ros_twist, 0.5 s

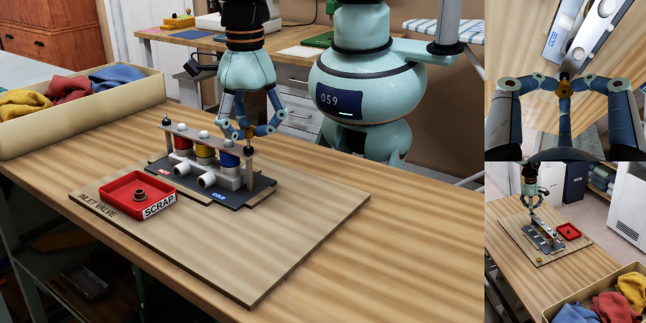R 572 140 131, 0 0 -100, -100 0 0, 21, tips 0 -20 132, 15 9 132, -16 9 132. Base. Camera 1068 603 436, -64 -62 -46, -68 73 -4

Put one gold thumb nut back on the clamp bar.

twist: {linear: {x: -0.001, y: 0.000, z: -0.026}, angular: {x: 0.00, y: 0.00, z: 0.00}}
gripper: {position: 0.005}
thumb: {thumb_x: 0.000, thumb_y: 0.000, thumb_z: 0.000}
index: {index_x: 0.000, index_y: 0.000, index_z: 0.000}
middle: {middle_x: 0.000, middle_y: 0.000, middle_z: 0.000}
cmd_vel: {linear: {x: 0.000, y: 0.000}, angular: {z: 0.000}}
